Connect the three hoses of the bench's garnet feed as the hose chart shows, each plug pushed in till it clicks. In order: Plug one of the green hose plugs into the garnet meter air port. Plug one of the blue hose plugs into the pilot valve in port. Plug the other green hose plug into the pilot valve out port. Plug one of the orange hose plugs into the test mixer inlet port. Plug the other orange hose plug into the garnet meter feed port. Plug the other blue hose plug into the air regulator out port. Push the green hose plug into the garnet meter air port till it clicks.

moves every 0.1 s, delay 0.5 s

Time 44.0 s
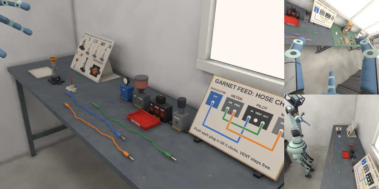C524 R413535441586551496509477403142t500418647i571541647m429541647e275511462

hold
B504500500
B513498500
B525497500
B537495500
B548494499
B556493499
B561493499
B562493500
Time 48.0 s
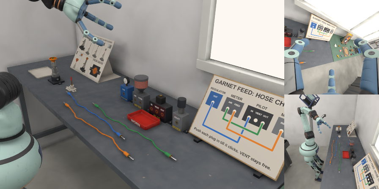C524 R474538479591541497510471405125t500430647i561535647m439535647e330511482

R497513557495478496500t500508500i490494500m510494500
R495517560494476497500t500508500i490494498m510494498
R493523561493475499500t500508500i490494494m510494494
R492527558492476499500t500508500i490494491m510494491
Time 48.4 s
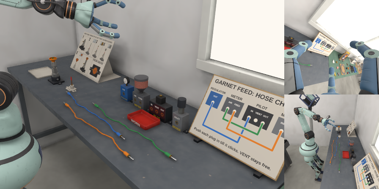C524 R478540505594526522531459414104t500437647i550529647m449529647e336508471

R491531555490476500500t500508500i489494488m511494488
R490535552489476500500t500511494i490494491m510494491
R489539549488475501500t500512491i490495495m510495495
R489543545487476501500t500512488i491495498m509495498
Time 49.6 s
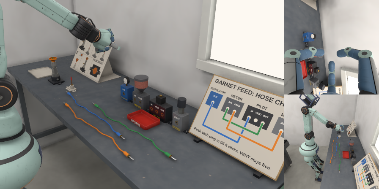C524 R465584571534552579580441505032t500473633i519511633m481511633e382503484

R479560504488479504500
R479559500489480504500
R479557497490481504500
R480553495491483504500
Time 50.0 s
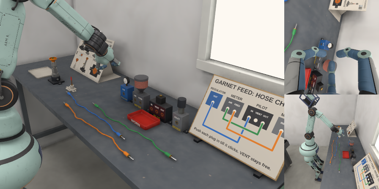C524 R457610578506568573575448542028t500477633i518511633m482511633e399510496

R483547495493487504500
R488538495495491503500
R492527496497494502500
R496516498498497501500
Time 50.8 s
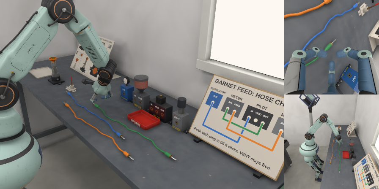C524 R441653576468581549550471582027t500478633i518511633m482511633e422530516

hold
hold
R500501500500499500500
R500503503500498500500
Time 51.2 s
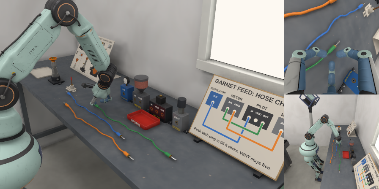C524 R441656576468582548549471582027t500478633i518511633m482511633e424532517

R499506507500497500500
R498508511500495500500
R497510513500495499500
R495510512500497500500
R494511510500498500500
R495513507
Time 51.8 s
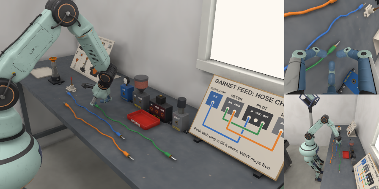C524 R441657577467582547547471583027t500478633i518511633m482511633e424533518

R497514504
R499512502
R500508500
R500504500
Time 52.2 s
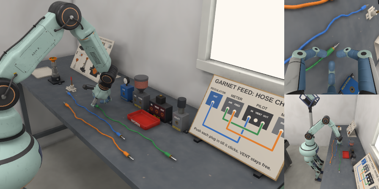C524 R439661582464582545542472586027t500478633i518511633m482511633e425537523

Rt500504501i496497500m504497500
R500504501
Ri495497500m504497500
Rt500504501i495497500m504497500
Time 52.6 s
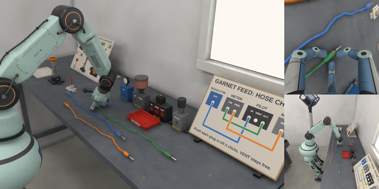C524 R438666583464582544542472586027t500479632i518511633m482511633e427540525

Rt500504500i495497500m504497500
Rt500504500i499500500m504497500
Rt500500499i497498498m502498498
Rt500502497i494497496m504497495
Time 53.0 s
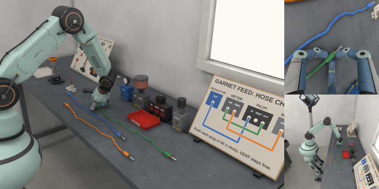C524 R438666583464582544542472586019t500483632i515509633m485509633e427541525

R500503500m504497496
R500503500i495497498
Rt500502499i497498499
R500504500
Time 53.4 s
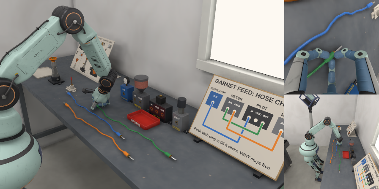C524 R438666583464582544542472586014t500486633i514508633m488508634e427541525

hold
hold
R500501500
R500497500i499499502m503496497
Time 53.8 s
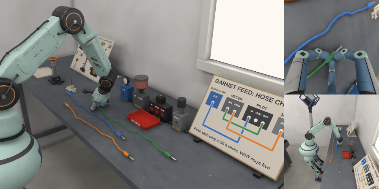C524 R438667583464582544542471586012t500485632i511507630m488508632e427541525

R500492500
R500487500t500503498m504495496
R500484500i499500500
R500483500
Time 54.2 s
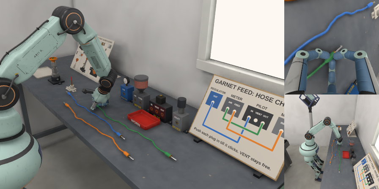C524 R438667583464582544542472586012t500485632i511506630m488508632e427541525

R500487500
hold
hold
hold
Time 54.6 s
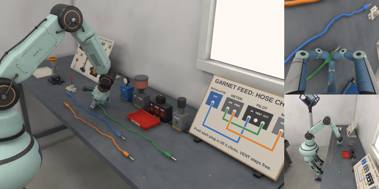C524 R438662583464582545542471586012t500485632i510506632m488508632e425537523

hold
hold
hold
R502496499503502502500t500505497i498499499m506493495
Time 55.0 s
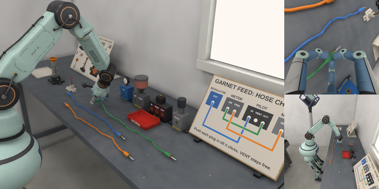C524 R438658583464582545542471586012t500485632i510506631m488508632e424535522

R504492498506505504500m506493494
R506487497509509507500t500505496
R508483497512512509500
R510481497514514509500
R511481496515515508500t500506496i497499499m507492493
R513482495515517506500i498499499
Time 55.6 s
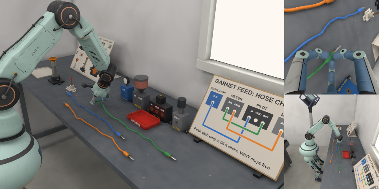C524 R438657583464580548544470584011t500485632i510506631m488508632e424535521

R514484494514519505500i497498499m508491493
R515487494512520504500t500507495i497498498m509491492
R516489494510521502500i498499499m508491492
R517492494508522501500t500506496i500500501m507492493
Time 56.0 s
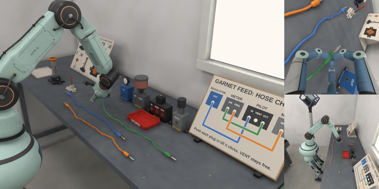C524 R442649582466565568563462568011t500485632i510506631m488508632e427533515

R518495493505524500500m506492493
R519498493502524500500m507491493
R519500493501523500500t500507495i498499500m508491492
R518501494499523500500t500508495i497498499m509490491
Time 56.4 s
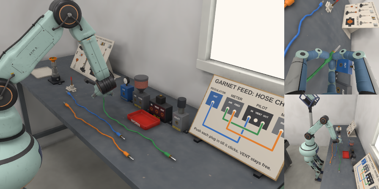C524 R449642580484548586581457539011t500485632i509505631m488508632e428532510

R518503494497524501500t500508494
R517505494495524502500
R517507494493523503500
R515510494491521506500
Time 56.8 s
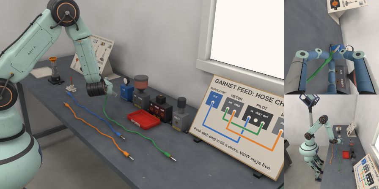C524 R458640578515543589589455506011t500485632i509505631m488507632e426530510

R513513495489519508500
R511516496488517510500
R509518498488514511500i498499499m509489490
R508519499490511510500
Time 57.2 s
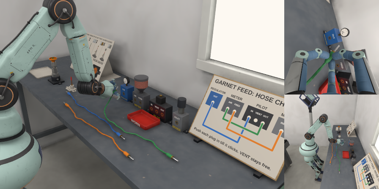C524 R467642574543547577587456478010t500485632i509505631m488507632e421528514

R507519500492508508500
R505516501495505505500i499500500
R503511502
R502506501t500506496i501501501m506492494
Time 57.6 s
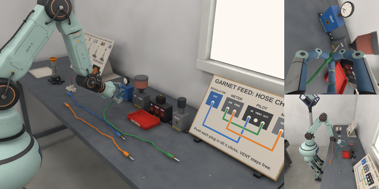C524 R473649571554564554584462461010t500485632i509505631m488507632e417527517

R501502501
Rm507492493
R500500500
hold
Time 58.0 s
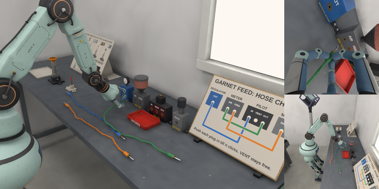C524 R475656571552574542583467456010t500485632i509505631m488507632e419530521

hold
R505500503501501499500
R509500506502502497500
R510501507503501496500
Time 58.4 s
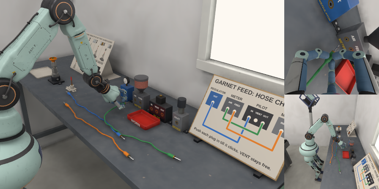C524 R476657571552574542583466456011t500485632i510505631m488507632e419531521

R510501507504501496500
R510500508503501497500
R510500508
R507500505501500499500
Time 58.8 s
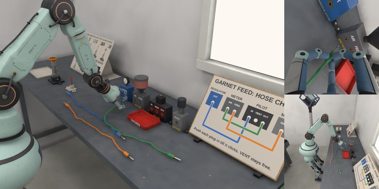C524 R477657572554573542582466455011t500485632i510506632m488507632e420532522

R504500503
R502500502
R502500502
R502500502
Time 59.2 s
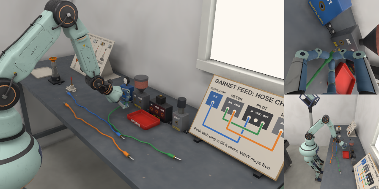C524 R482657575558568545580464452011t500485632i510506632m488507632e422535524

R502500502
hold
hold
hold
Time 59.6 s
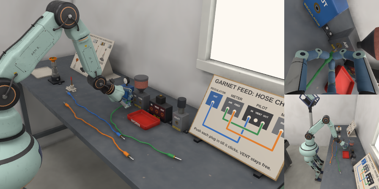C524 R484657577558568545580464452011t500485632i510506632m488507632e422535524

R501499501499501501500t500510494i495496497m511489490
R502499503499502501500t500515490i488492491m517486483
R503499503t500516488i487492489m518485481
R503500503i489493492
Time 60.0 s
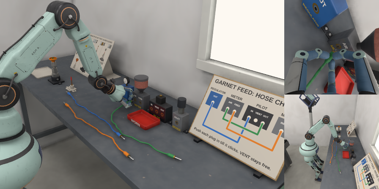C524 R484658577558568545580464452011t500485632i510506632m488507632e423536524

R505500503t499514488i493496496m517485482
R506500504i495497499m518485481
R507499505500500500500t499516487m519485480
R507499506t499517485i495497499m521484477
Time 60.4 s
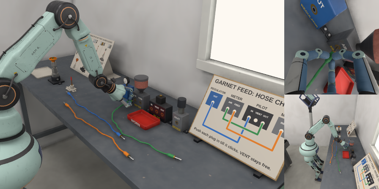C524 R485657578558569544579464451009t500485632i507504629m488507632e422536524

R505500504t499518485
Rt500513489i496498500m517488484
R502500502t500505497i499499500m506495495
R501501500501500499500t500499500i501500500m499500500
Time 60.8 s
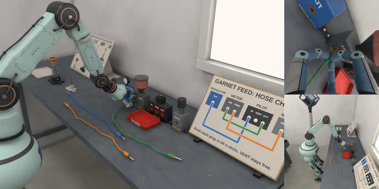C524 R487657579558569543579464451007t500485632i505502627m487507632e423536525

R498503497503499495500t500497500i503502500m497502500
R495505495506498491500t500494500i505503501m495503500
R493505495507498491500t500493500i509506503m494503500
R494504496506498492500t500496500i510506504m497502500
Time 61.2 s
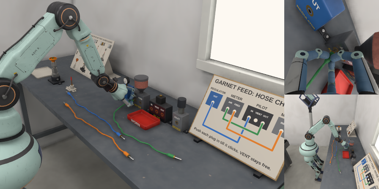C524 R487657580558569543579464451007t500485632i505502627m487507632e423537525

R497503497504499494500t500499500i509506504
R498503498503499497500t500501500i505503503
hold
R499501499501500499500
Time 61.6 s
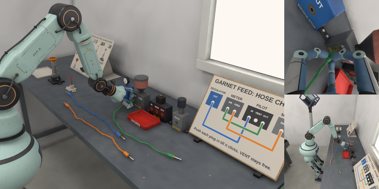C524 R485658579563560549577460450019t500480632i511506628m483509632e425539526

Ri499500500
hold
hold
R500501499t500505500i496498500m504498500
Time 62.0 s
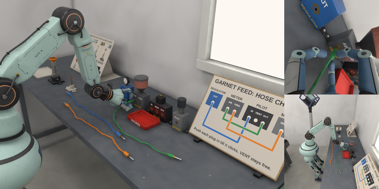C524 R484659578566554553575458449026t500479632i519511632m482510632e426542527

hold
R500500499499499500500i496497500m504498500
Rt500504500i501500500m504498500
R500501500500500500500m504498500
R500501501t500504500m504498500
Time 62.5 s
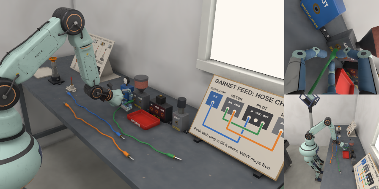C524 R484659578566553553575458449024t500480632i517510632m482510632e426542528

R500499501t500504500m504497500
R500498501t500504500m504497500
R500498501t500502500m504497500
R501498501t500503498i495497497m505497497
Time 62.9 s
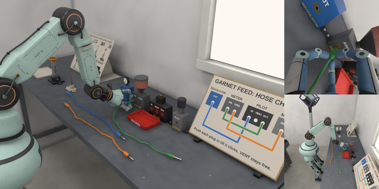C524 R484659577566553553575457450016t500486632i517510633m487508632e426542527

R503498502t500510493i485491490m514492488
R504499503t500517486i477487481m522488478
R506499505t500522481i473484474m527485469
R508499507t500523479i471483471m529484466
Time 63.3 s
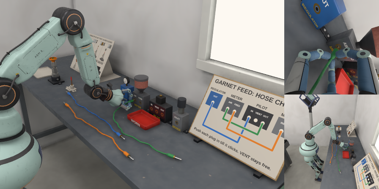C524 R484659578566553553575457449012t500489633i517510633m491505633e426542527

R510500508
R512500509i473484474
R513500511i474484476
R512500510
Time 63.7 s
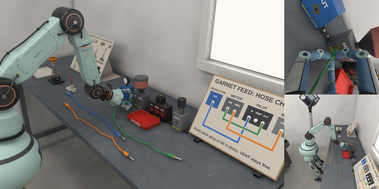C524 R485659578566553553575457450009t500489632i515509631m491504632e426542527

R509499507i475486479m530485465
hold
R505499504
R502499501
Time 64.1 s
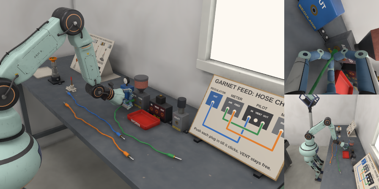C524 R487659580566553553575457450007t500489632i512507627m490503633e427543528

R500499499
R498499498
R498500498
Rt500524477i474485477m531485463
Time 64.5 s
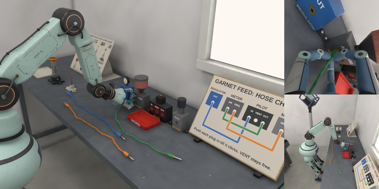C524 R487659580566554553575457450007t500489632i512507627m490503633e427543528

hold
hold
R500500499t500522480i476486480m529486467
R500499499t500510490i487492492m516493483
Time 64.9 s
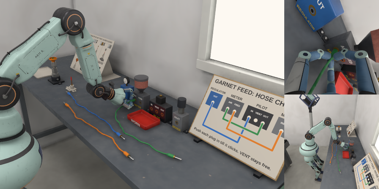C524 R487658580566553553575457449007t500490633i512507628m490503634e427542528

R496493495t500494499i501500502m499503496
R490485490500501500500t500489501i507503505m492508499
R485477481499508501500t500488501i509505505m490509499
R483476474497515503500t500492500m491506501
R487482471497520505500t500498499i503502501m496502501
R491488470497522506500
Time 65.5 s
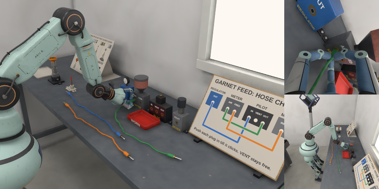C524 R487658579566553553575457449008t500489633i512507629m490503634e426542527

R494493471497523506500
R495495472498523506500m501499500
R495496473498524506500
R495498473498523506500
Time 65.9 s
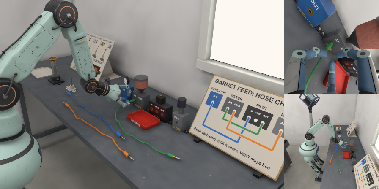C524 R481649570572556542568458440028t500477633i518510633m481511632e417530523

R495499475499523506500
R496499475500523506500
R496499474500523506500
R496500473500523506500
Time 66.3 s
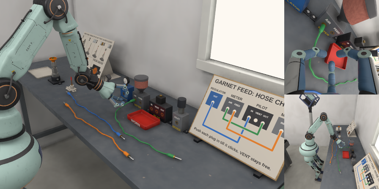C524 R478646557576564515548462421028t500478633i519511633m481511633e411525521

R496501473501523506500
R496501473502524506500
R496501471502523506500
R496503469503523505500
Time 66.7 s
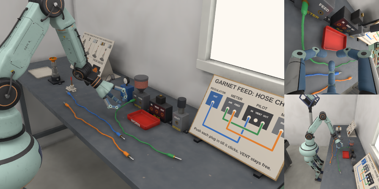C524 R476646545571570490522465409027t500478633i519511633m482510633e409523520

R496506469503521504500
R496511470503519504500
R497518476502514503500
R498522485501509502500
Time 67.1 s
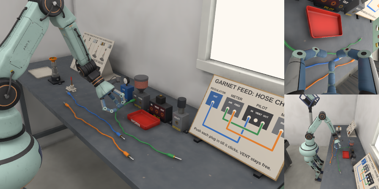C524 R473646532557576469493468406027t500478633i519511633m482510633e410523517

R499518493
R499512497
R499506499
R500503500
